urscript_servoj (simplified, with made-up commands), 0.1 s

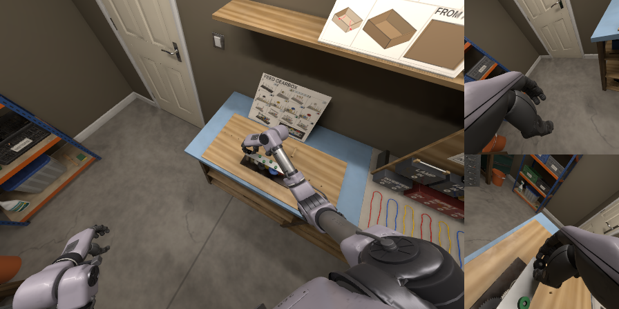R joints 14 18 91 42 -77 -39, 531 -318 124, -1 0 -100, 76 65 -1, 18, tips 14 30 124, 22 64 125, 5 63 125, -11 40 61, -27 37 56. L joints -9 36 122 26 -72 19, 440 389 206, 0 0 -100, -100 0 0, 44, tips 15 -18 124, 23 -76 126, 5 -76 125, -13 -76 122, -34 -77 109. Torso joints 797. Base. Head -29 62. Camera 216 -32 871, 41 -23 -88, -49 -87 0
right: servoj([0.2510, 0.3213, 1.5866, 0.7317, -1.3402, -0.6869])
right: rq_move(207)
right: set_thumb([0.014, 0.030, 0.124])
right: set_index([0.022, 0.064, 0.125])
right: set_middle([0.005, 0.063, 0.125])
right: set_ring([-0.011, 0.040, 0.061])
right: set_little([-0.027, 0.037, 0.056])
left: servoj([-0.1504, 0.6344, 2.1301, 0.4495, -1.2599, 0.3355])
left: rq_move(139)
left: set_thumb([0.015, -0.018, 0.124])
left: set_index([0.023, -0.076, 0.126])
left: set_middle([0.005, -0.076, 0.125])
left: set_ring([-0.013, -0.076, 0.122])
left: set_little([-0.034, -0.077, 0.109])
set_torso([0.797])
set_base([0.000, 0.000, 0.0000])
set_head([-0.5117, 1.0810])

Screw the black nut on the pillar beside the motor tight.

right: servoj([0.1634, 0.2079, 1.6833, 0.3334, -1.2094, -0.1949])
right: rq_move(247)
right: set_thumb([0.017, 0.046, 0.119])
right: set_index([0.021, 0.055, 0.122])
right: set_middle([0.005, 0.056, 0.122])
right: set_ring([-0.011, 0.040, 0.058])
right: set_little([-0.027, 0.038, 0.055])
left: servoj([-0.1492, 0.6321, 2.1296, 0.4473, -1.2606, 0.3340])
left: rq_move(138)
left: set_thumb([0.014, -0.017, 0.124])
left: set_index([0.024, -0.076, 0.126])
left: set_ring([-0.014, -0.076, 0.122])
left: set_little([-0.035, -0.077, 0.109])
set_base([0.000, 0.000, -0.0001])
set_head([-0.5104, 1.0789])
